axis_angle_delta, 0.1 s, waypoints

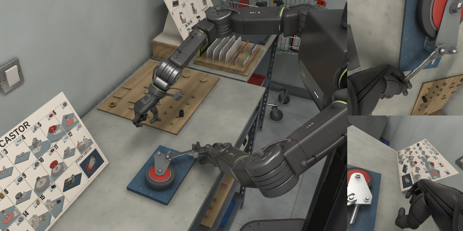R 625 -84 141, 0 0 -100, 90 43 0, 15, tips 14 20 91, 14 59 91, 5 36 62, -9 34 56, -18 33 50. L 453 -58 65, 32 -95 0, 0 0 100, 0, tips 14 -48 101, 20 -42 104, 5 -34 101, -8 -36 47, -18 -35 43. Base. Camera 580 904 938, -4 -79 -61, -100 5 0

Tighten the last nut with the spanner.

right position: 0.0 0.1 0.0; rotation: -0.22 0.53 -0.82 0.4; gripper: 1.6; thumb: -0.1 0.0 0.0; index: 0.0 0.0 0.0; middle: 0.0 0.0 -0.1; ring: 0.0 0.0 0.0; little: 0.0 0.0 0.0
left position: -0.2 0.7 0.0; rotation: 0.03 0.05 -1.00 1.5; gripper: 0.0; thumb: 0.5 -2.1 -1.3; index: -0.4 1.3 -0.6; middle: -0.1 0.5 -0.3; ring: 0.0 0.0 0.0; little: 0.0 0.0 0.0
base: 0.0 0.0 0.0
